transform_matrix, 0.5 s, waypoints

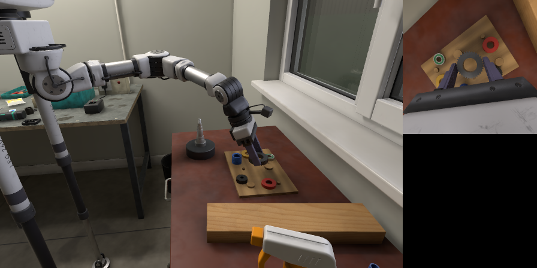R 858 -185 68, 39 -18 -90, -42 -91 0, 59. Base. Camera 616 -787 450, 10 90 -43, 99 -13 -3
matrix: 0.817 -0.423 0.392 0.858 -0.381 -0.906 -0.183 -0.185 0.433 0.000 -0.901 0.068; gripper: 0.059
base: 0.000 0.000 0.000

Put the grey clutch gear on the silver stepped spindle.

matrix: 0.888 -0.188 0.420 0.786 -0.169 -0.982 -0.082 -0.110 0.428 0.001 -0.904 0.178; gripper: 0.049
